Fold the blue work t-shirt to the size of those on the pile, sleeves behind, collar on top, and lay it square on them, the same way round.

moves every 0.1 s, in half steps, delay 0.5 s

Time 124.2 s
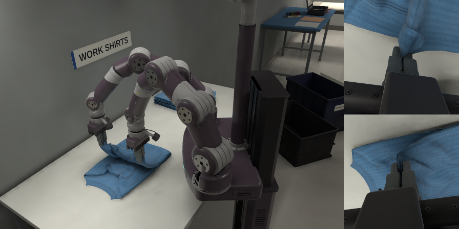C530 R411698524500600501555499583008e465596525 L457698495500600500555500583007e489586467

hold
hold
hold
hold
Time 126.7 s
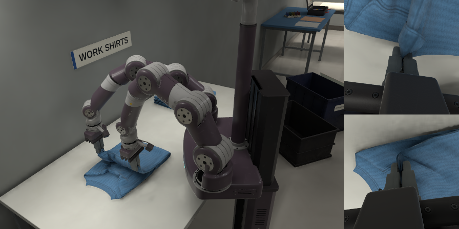C530 R408705519501600502556498583008e460603522 L453705489505600507555491583007e481590462

R496522486 L492520484508500496500
R496520488 L494520484506500498500
R496516490500500500500 L492518486506500498500
R496514492 L494516488
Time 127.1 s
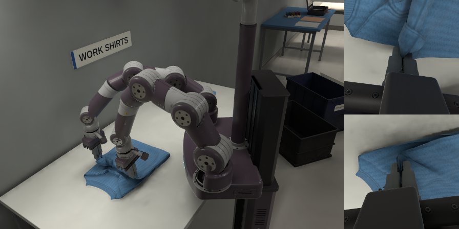C530 R405711515502600503555497583008e458609519 L449711483510599514555483582007e476594459

R498512494 L496514492504500498500
R500510496502500500500 L498510494
R500504498
R502500498
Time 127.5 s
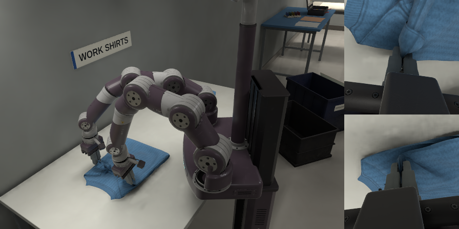C530 R404716512502600504555496583008e456614517 L447716480513597519554477581007e471599456

hold
hold
hold
R500498500498500500535 L500498498500500500535
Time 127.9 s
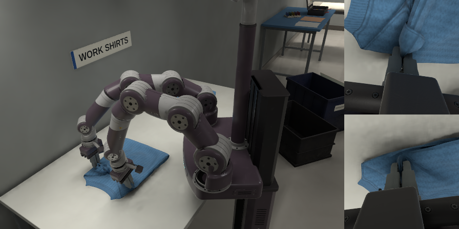C530 R403719511503600504556495583008e454617516 L446719478514597521554474580007e468602454

R498498496496500502500 L498500494498500502500
R496498492494500504500 L496500490494500504500
R496498490492500504500 L494498490492500506500
R496498490492500504500 L494498490492500506500
R494498488492500504500 L496500488490500504500
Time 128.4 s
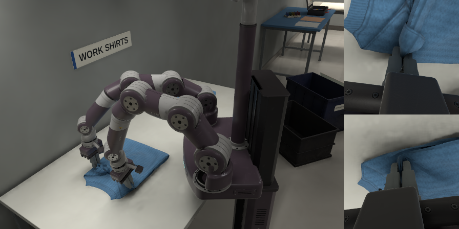C530 R403719511502600505555495583008e454617516 L446719478514597521554475580007e468602454

R494498488492500506500 L496502488490500504500
R494498488494500506500 L494500488492500506500
R492498484494500504500 L492498486494500506500
R492498482494500504500 L490498484494500506500
